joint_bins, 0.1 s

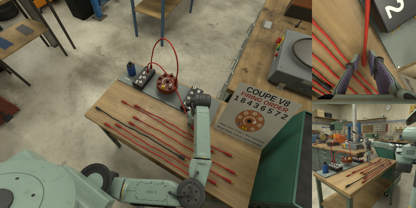R joints 69 103 -83 93 -77 99 -32, 715 -203 28, -2 -3 -100, 84 -55 0, 27. Torso joints 519. Base. Camera 320 -214 851, 42 27 -86, 53 -85 -1

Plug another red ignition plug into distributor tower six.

128 128 128 128 128 128 128 0 128 128 128 128
